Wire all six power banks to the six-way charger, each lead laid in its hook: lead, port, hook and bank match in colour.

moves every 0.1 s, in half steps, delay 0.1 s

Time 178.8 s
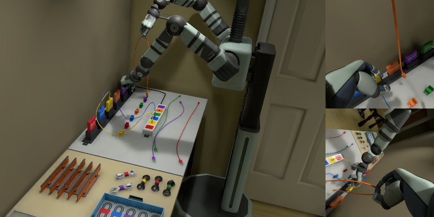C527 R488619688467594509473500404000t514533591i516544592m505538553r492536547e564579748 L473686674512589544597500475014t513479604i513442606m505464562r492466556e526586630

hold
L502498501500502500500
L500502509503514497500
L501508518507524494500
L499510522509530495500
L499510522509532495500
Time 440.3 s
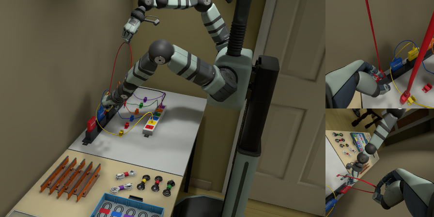C527 R470610626467594509473500404000t515533590i516544591m506538552r492536547e558566674 L457686611512589544597499474013t513479605i513443605m506463563r492466555e509591549

hold
hold
hold
R503498503
hold
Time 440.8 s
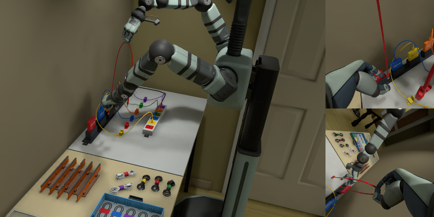C527 R471610626467594509473500404000t515533590i516544591m506538552r492536547e559566674 L458686611512589544597499474013t513479605i513443605m506463563r492466555e509591549

hold
hold
hold
hold
hold
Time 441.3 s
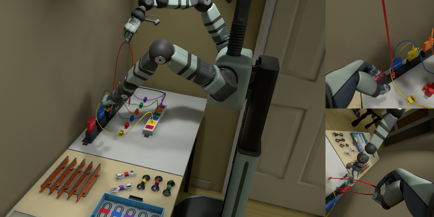C527 R471610627467594509473499404000t515533590i516544591m506538552r492536547e559566674 L458686611512589544597499474013t513479605i513443605m506463563r492466555e509591549

hold
hold
hold
hold
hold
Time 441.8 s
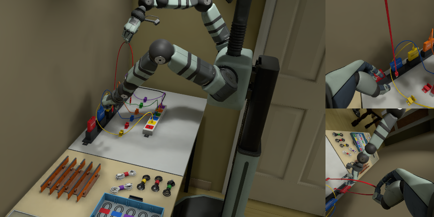C527 R471610627467594509473499404000t515533590i516544591m506538552r492536547e559566674 L458686611512589544597499474013t513479605i513443605m506463563r492466555e509591549

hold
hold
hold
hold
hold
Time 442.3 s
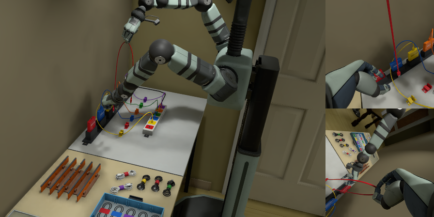C527 R471610627467594509473499404000t515533590i516544591m506538552r492536547e559566674 L458686611512589544597499474013t513479605i513443605m506463563r492466555e509591549

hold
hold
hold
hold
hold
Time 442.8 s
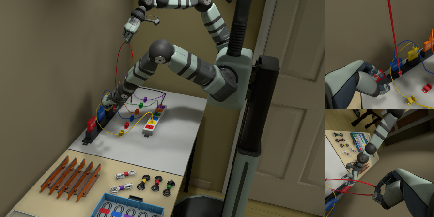C527 R471610627467594509473500404000t515533590i516544591m506538552r492536547e559566674 L458686611512589544597499474013t513479605i513443605m506463563r492466555e509591549

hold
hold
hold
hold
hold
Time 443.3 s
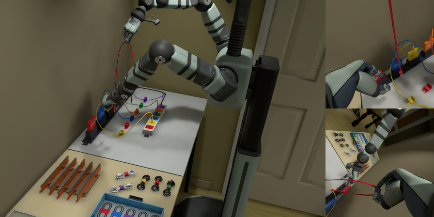C527 R471610627467594509473500404000t515533590i516544591m506538552r492536547e559566674 L458686611512589544597499474013t513479605i513443605m506463563r492466555e509591549

L500508520499502502500
L497520540499504502500
L498524548500504500500
L500520544500504500500
L504516535
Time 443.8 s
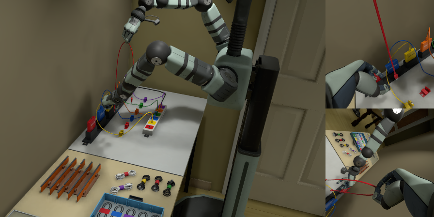C527 R471610627467594509473499404000t515533590i516544591m506538552r492536547e559566674 L457690619513589543596500471013t513479605i513443605m506463563r492466555e506595555

L507510527499502502500
L510508522
L509506519500500500500
L506504511
L502502505
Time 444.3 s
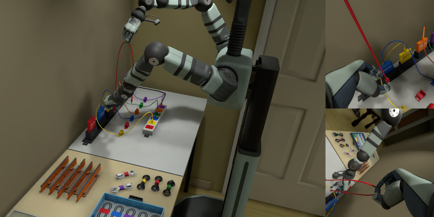C527 R471610627467594509473499404000t515533590i516544591m506538552r492536547e559566674 L458693626514589543595500470013t513479605i513443605m506463563r492466555e505598561

hold
hold
hold
L506498505t500494500i500503500
L509500509t500493500i500505500
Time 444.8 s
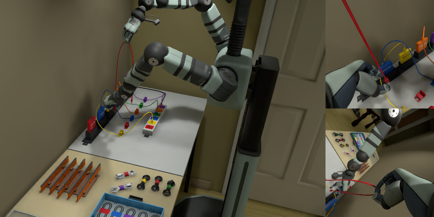C527 R471610627467594509473499404000t515533590i516544591m506538552r492536547e559566674 L458693626514589543595500470012t513478605i513443605m506463563r492466555e505598561

L507500508t500493500i500505500
Lt500494500i500505500
Lt500494500i500505500
Lt500494500i501506500
Lt500494500i501506500
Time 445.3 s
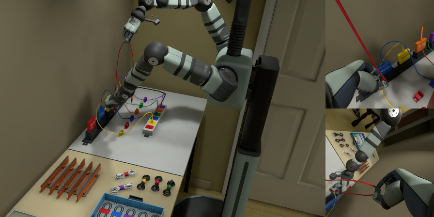C527 R471610627467594509473499404000t515533590i516544591m506538552r492536547e559566674 L459694627514589543595500470000t513469605i513451606m506464562r492466555e505598562

Lt500497499i500503499
Lt501493497i501506497m500500499r500500499
Lt501491496i501508496m500500497r500500497
Lt501491497
Li501508498m500500497
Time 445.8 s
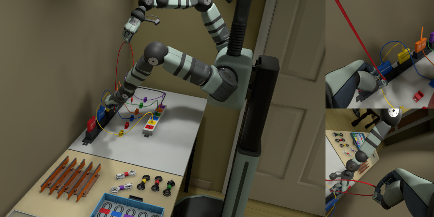C527 R471610627467594509473499404000t515533590i516544591m506538552r492536547e559566674 L459694627514589543595500470000t513466605i513452605m506463561r492466554e504598562

Lm500500497r500500498
Lr500500498
hold
Lm500500497r500500498
R502502501 L497498497
R491512496 L475498482499498502500
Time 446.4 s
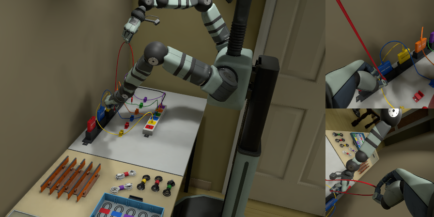C527 R471610627467594509473499404000t515533590i516544591m506538552r492536547e559566674 L459694627514589543595500470000t513466605i513452606m506463557r492466550e504598562

R476522489 L453498468499494502500m500499499r500499499
R469526486 L443498461501492503500
R469528486 L444500459501494503500
R473526488 L449502462499496502500
R474526490 L454500466499496502500
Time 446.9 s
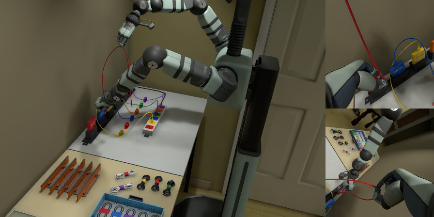C527 R464616624467594509473500404000t515533590i516544591m506538552r492536547e552571671 L447694619510590543597501474000t513466605i513452606m506462555r492465549e503601559

R474526490 L458502470499496502500
R474526490 L459502473501496503500
R474524490 L461504474501496503500
R476522489 L467504476
R487514494 L481502485499498502500
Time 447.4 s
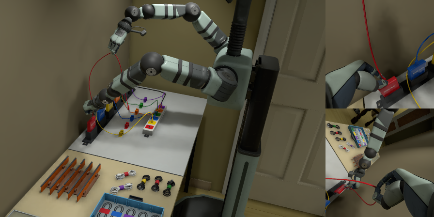C527 R456623621467594509473500404000t515533590i516544591m506538552r492536547e544578666 L434695611507590544597503478000t513466605i513452606m506462554r492465549e502607556

R498506499 L494498495
R503500503500502500500 L502496501
hold
L502498501
hold
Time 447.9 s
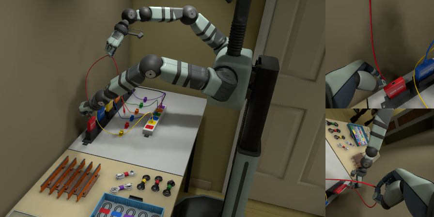C527 R453625620467594509472500404000t515533590i516544591m506538552r492536547e542581665 L431695609506590543598503479000t513466605i513452606m506462554r492465549e501609556

hold
hold
hold
hold
R505496502 L504496502
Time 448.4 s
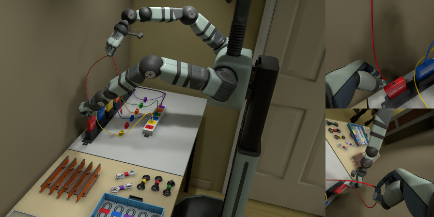C527 R453626620467594509472500404000t515533590i516544591m506538552r492536547e542581665 L431695608506590543598503479000t513466605i513452606m506462554r492465549e501609556

L503496503
hold
hold
hold
L504498500
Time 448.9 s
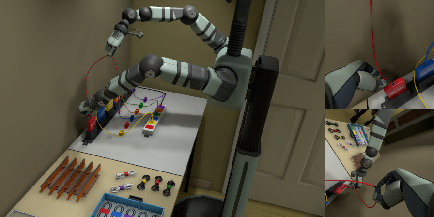C527 R453625620467594509472500404000t515533590i516544591m506538552r492536547e542581665 L431695609506590543598503479000t513466605i513452606m506462554r492465549e501609556

hold
hold
hold
hold
hold
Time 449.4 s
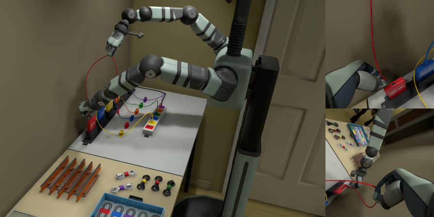C527 R453625620467594509472500404000t515533590i516544591m506538552r492536547e542581665 L431695609506590543598503479000t513466605i513452606m506462554r492465549e501609556

hold
hold
hold
hold
hold
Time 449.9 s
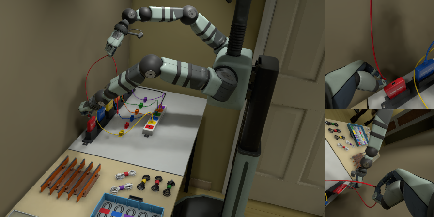C527 R453625620467594509472500404000t515533590i516544591m506538552r492536547e542581665 L431695609506590543598503479000t513466605i513452606m506462554r492465549e501609556

hold
hold
L510500513
L514504522501498503500
L513506521
L511506516502498501500
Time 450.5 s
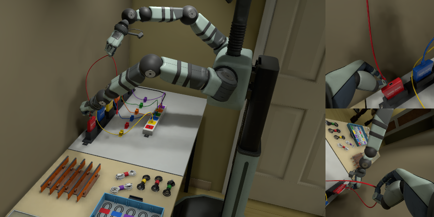C527 R453625620467594509472500404000t515533590i516544591m506538552r492536547e542581665 L432696611505590544598504479000t513466605i513452606m506462554r492465549e501609557

L507506510
L505508502
L502506501
L502506501
L504504502
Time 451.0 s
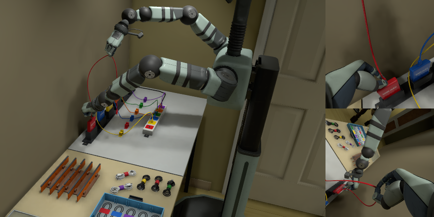C527 R453625620467594509472500404000t515533590i516544591m506538552r492536547e542581665 L433698613505589545598505480000t513466605i513452606m506462554r492465549e501610558

hold
hold
hold
hold
hold
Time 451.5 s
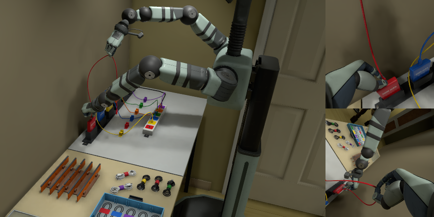C527 R453625620467594509472500404000t515533590i516544591m506538552r492536547e542581665 L433699613505589545598505480000t513466605i513452606m506462554r492465549e501611558

L502496501
L502494501
hold
L504498502
L504500502
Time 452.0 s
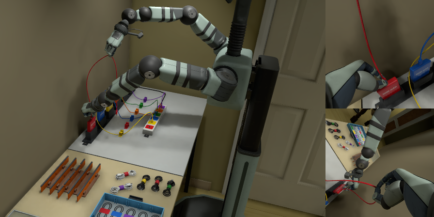C527 R453625620467594509472500404000t515533590i516544591m506538552r492536547e542581665 L433698613505589545598504480000t513466605i513452606m506462554r492465549e501610558

L504502500
hold
hold
R504500502
hold
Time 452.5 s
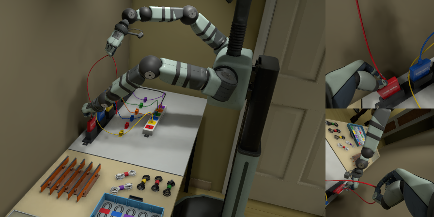C527 R453625620467594509472500404000t515533590i516544591m506538552r492536547e542581665 L433699613505589545598505480000t513466605i513452606m506462554r492465549e501611558

hold
hold
L504504502500500496500t502488495i503514494
L504506502499502493500t503481492i504520491r500499499
L503508503498502490500t503480492i504521490m500500499
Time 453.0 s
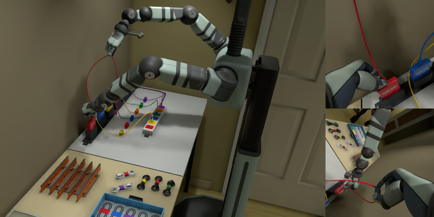C527 R453625620467594509472500404000t515533590i516544591m506538552r492536547e542581665 L433699613506589545598504480000t513466605i514453606m506462554r492465549e501611558

L505510504498502490500r500499499
hold
Lt502480491m500500499r500500499
hold
hold
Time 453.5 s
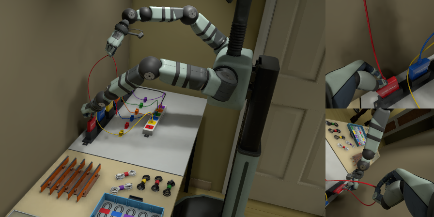C527 R453625620467594509472500404000t515533590i516544591m506538552r492536547e542581665 L433699613511589544598499479000t513466605i513453605m506462554r492464548e500612559

hold
hold
hold
hold
hold
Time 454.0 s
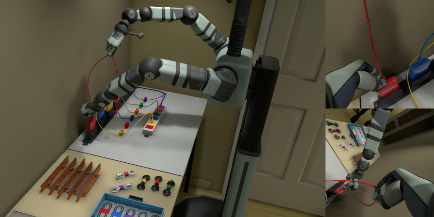C527 R453625620467594509472500404000t515533590i516544591m506538552r492536547e542581665 L433699613511589544598499479000t513466605i513453605m506462553r492464547e500612559

hold
hold
hold
L506510501497502497500
L506514501496504494500
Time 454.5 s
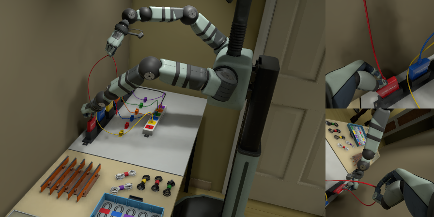C527 R453625620467594509472500404000t515533590i516544591m506538552r492536547e542581665 L433699613511589544598499479000t513466605i513453605m506462553r492464547e500612559

L506518501497504492500
L507518499497504492500
L509520500497506492500
L509520500497504492500
hold
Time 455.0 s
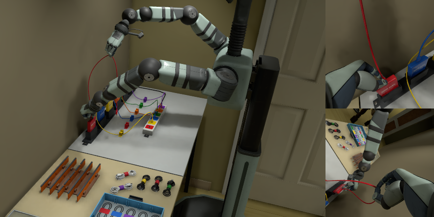C527 R453625620467594509472500404000t515533590i516544591m506538552r492536547e542581665 L433701613517589542597494475000t514466605i513453605m506462553r492464547e500614560

hold
L509518500497502497500
hold
hold
L511520500
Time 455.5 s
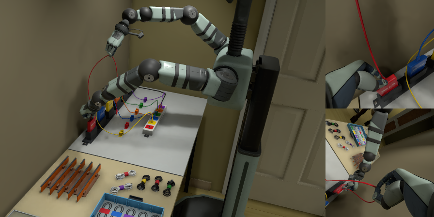C527 R454625620467594509472500404000t515533590i516544591m506538552r492536547e542581665 L433701613518589541596492474000t514466605i514454605m506462553r492464547e500615560

L511524500
L511522500
L511520500t501479491i504519492
L506512501
L504502502
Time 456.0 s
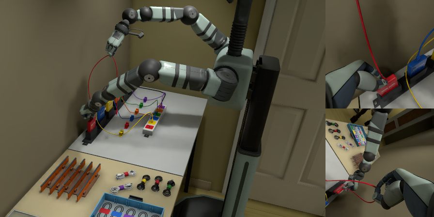C527 R454625620467594509472500404000t515533590i516544591m506538552r492536547e542581665 L433701613518589542596492474000t514466605i514454605m506462553r492464547e500615561

L504502502499500497500
L504502502
L506502501
hold
hold
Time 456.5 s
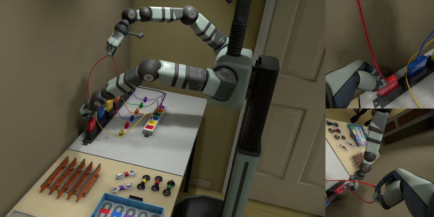C527 R453625620467594509472500404000t515533590i516544591m506538552r492536547e542581665 L433700613519589541596491474000t513467605i514454605m506462553r492464547e500615561

hold
hold
hold
hold
L504502500
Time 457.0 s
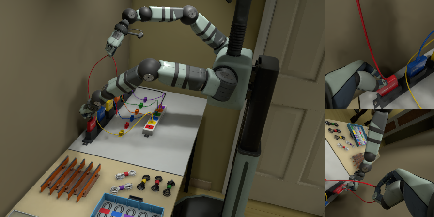C527 R453625620467594509472500404000t515533590i516544591m506538552r492536547e542581665 L433700613519589541596491474000t513466605i513454606m506462553r492464547e500614561

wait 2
L504498500t502484494i503515494
L505496498t501494498i501505498
L504496500t500501500i499500500
L504494502i499500500
L504494500t500501500i499499500
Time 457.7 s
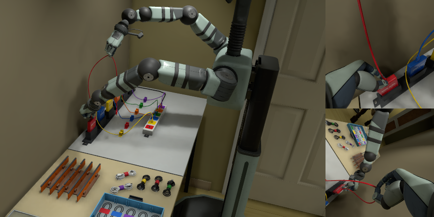C527 R453625620467594509472500404000t515533590i516544591m506538552r492536547e542581665 L433700613520589541596490474000t513468605i514452606m506462553r492464547e500614560

L502490496
L499478488t500502499i499498499
L500468480t500507499i499494499m500501502r500501502
L515466481499500502500t499509499i499490499m500502504r500501504
L533470484498500504500t500509500i500492500m500501506r500501504
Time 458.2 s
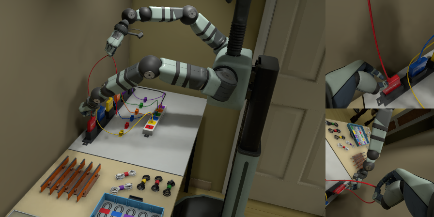C527 R453625620467594509472500404000t515533590i516544591m506538552r492536547e542581665 L433695609520589541596491474004t513472604i513448605m506463554r492465548e501611558

L551474490499500506500t500505500i500496500m500499504r500501505
L565478492499500506500m500500503r500501504
L570480494499502508500r500501504
L570482494499502508500m499500502r500500502
L568482495499500506500e520468476
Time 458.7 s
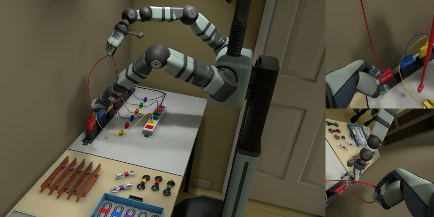C527 R453625620467594509472500404000t515533590i516544591m506538552r492536547e542581665 L448689606514591540596497474013t513479604i513442605m506464560r492466555e506597552

L561484497498500505500m500500502
L540490498498502504500m500500502
L518494499
L506498501500500500500
hold
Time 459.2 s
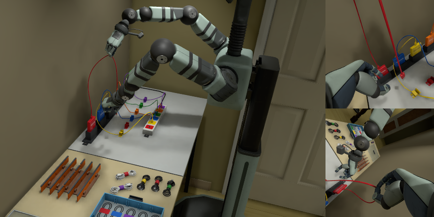C527 R453625620467594509472500404000t515533590i516544591m506538552r492536547e542581665 L458687605511591539596500474013t513479604i513442605m505464562r492466555e510590547

hold
hold
hold
L511508514504488502500
L520516529506476501500
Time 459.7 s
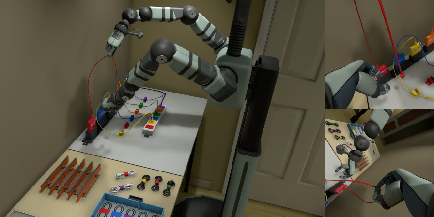C527 R453625620467594509472500404000t515533590i516544591m506538552r492536547e542581665 L458687605510591540597500475013t513479604i513442605m505464562r492466555e510590547

L521520536506472501500
L518518534505476502500
L513514530504486502500
L506510525502494501500
L504510521500498500500
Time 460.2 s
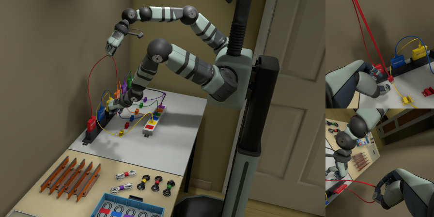C527 R453625620467594509472500404000t515533590i516544591m506538552r492536547e542581665 L462692614501589546600502494013t513479604i513442605m505464562r492466555e507592555

L504508521
L502504514
L504500506
hold
L504498502
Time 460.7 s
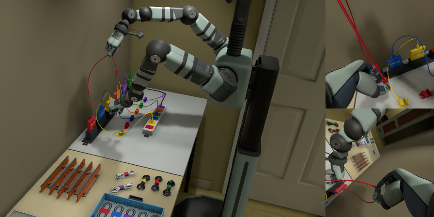C527 R453625620467594509472500404000t515533590i516544591m506538552r492536547e542581665 L462694618501589546600502495013t513479604i513442605m505464562r492466555e506594559

hold
hold
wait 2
L502500501
hold
hold
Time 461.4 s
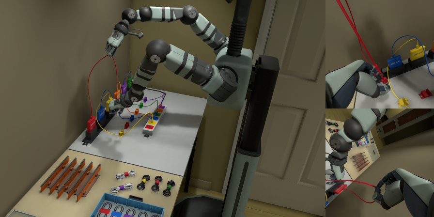C527 R453625620467594509472500404000t515533590i516544591m506538552r492536547e542581665 L462694618501589546600502495013t513479604i513442605m505464562r492466555e506594559

hold
L502498501t500497500i500502500
Lt500496500i500504500
Lt500496500
Lt500496500i500504500
Li500504500
Lt500497500i500504500
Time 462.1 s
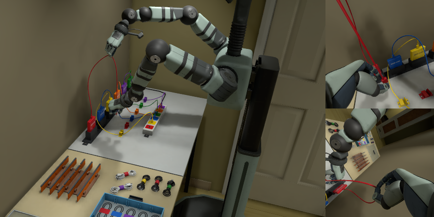C527 R453625620467594509472500404000t515533590i516544591m506538552r492536547e542581665 L462694618501589546600502495007t513475604i513446605m505464562r492466555e506594559

Lt499497500i500505500
Lt500497500i501505500
Lt500496500i501505500
Lt500496500i501505500
Lt500501500i500503500
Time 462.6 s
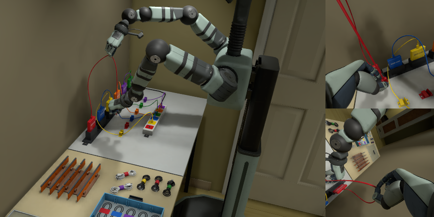C527 R453625620467594509472500404000t515533590i516544591m506538552r492536547e542581665 L462694618501589546600502495000t513470604i514452606m505464562r492466555e506594559

Lt500496499i500505498m500500499r500500499
Lt501493498i501507497m500500497r500500497
Lt501492497i501505497
Lt501491498i501507498m500500497
Lt501492498m500500497r500500498
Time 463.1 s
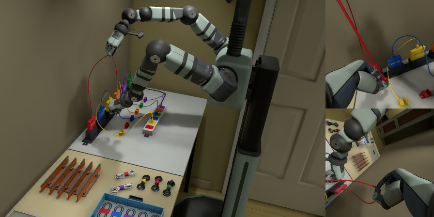C527 R453625620467594509472500404000t515533590i516544591m506538552r492536547e542581665 L462694618501589546600502495000t513470604i514454605m505463560r492466553e506594559

Lr500500498
hold
Lm500500497r500500498
R507512508499500497500 L519498511
R512536516499500493500 L549496528497502501500
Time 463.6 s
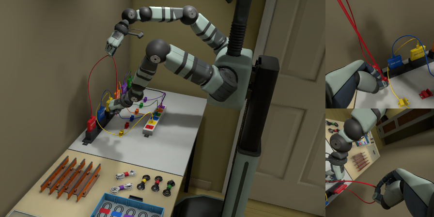C527 R453625620467594509472500404000t515533590i516544591m506538552r492536547e542581665 L462694618501589546600502495000t513469605i514454606m505463556r492466550e506594559

R514552524498500490500 L569494542497506501500m500499499r500499499
R514554528496500489500 L574494544497506501500
R515556526496500489500 L574496544497504501500
R515556524496500489500 L575496542499504502500
R514556522498500490500 L573496542499506502500
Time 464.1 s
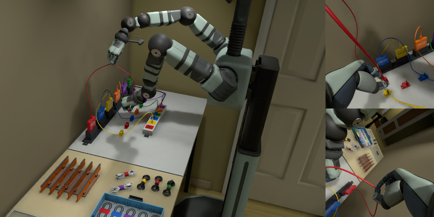C527 R456639625476597507472500404000t515533590i516544591m506538552r492536547e541584670 L479693627502590544600502491000t513469605i514454606m505462554r492465549e508591569

R514556522498500490500 L570498540498506499500
R514556522496500489500 L564504533498506499500
R514556524496500489500 L554512526497504501500
R514558524497500488500 L542522519497504501500
R514556524499500488500 L533532510497506501500
